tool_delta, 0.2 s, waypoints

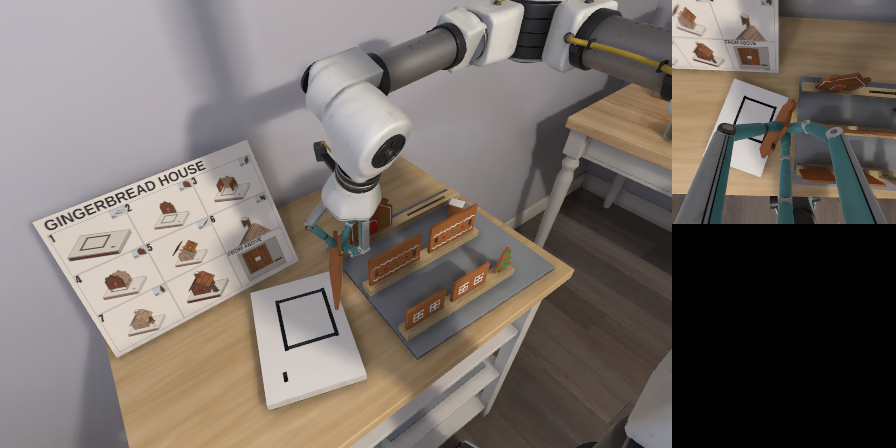R -37 497 479, -19 93 30, 98 16 12, 1, tips 0 -7 198, 2 6 198, -4 6 198. Base. Camera 691, -6 68 73, 100 9 0

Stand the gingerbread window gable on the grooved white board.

R474495537508502488561t500536482i460473472m540474473 B500500500
